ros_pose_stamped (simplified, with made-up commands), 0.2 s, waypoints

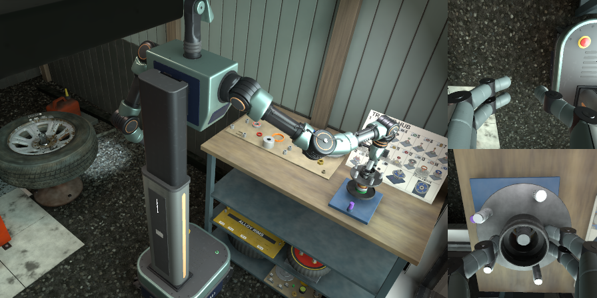R 433 -676 1012, -1 1 -100, 100 6 -1, 51, tips 0 -33 145, 12 35 147, -12 34 147. L 105 330 594, -2 12 -99, -8 -99 -12, 30, tips 0 24 145, 12 -23 147, -12 -23 147. Base. Camera -920 -856 2028, 65 45 -62, 61 -79 6
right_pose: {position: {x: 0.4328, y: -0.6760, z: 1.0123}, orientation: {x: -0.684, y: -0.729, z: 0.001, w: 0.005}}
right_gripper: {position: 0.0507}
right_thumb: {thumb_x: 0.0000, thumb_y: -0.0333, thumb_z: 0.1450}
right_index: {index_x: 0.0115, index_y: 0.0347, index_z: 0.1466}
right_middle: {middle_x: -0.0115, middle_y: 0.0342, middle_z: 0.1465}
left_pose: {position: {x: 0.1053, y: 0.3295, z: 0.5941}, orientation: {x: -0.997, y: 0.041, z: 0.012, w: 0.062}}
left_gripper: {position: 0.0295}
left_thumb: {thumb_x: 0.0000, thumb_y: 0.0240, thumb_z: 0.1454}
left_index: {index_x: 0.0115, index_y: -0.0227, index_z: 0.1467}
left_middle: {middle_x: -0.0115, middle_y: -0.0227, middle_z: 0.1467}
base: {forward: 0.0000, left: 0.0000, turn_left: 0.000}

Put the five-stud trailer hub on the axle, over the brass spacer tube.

right_pose: {position: {x: 0.4323, y: -0.6759, z: 1.0127}, orientation: {x: -0.684, y: -0.729, z: 0.001, w: 0.004}}
right_gripper: {position: 0.0357}
right_thumb: {thumb_x: 0.0000, thumb_y: 0.0052, thumb_z: 0.1285}
right_index: {index_x: 0.0115, index_y: 0.0008, index_z: 0.1357}
right_middle: {middle_x: -0.0115, middle_y: 0.0025, middle_z: 0.1366}
left_pose: {position: {x: 0.1047, y: 0.3301, z: 0.5939}, orientation: {x: -0.997, y: 0.041, z: 0.011, w: 0.061}}
left_gripper: {position: 0.0297}
left_thumb: {thumb_x: 0.0000, thumb_y: 0.0243, thumb_z: 0.1455}
left_index: {index_x: 0.0115, index_y: -0.0230, index_z: 0.1468}
left_middle: {middle_x: -0.0115, middle_y: -0.0230, middle_z: 0.1468}
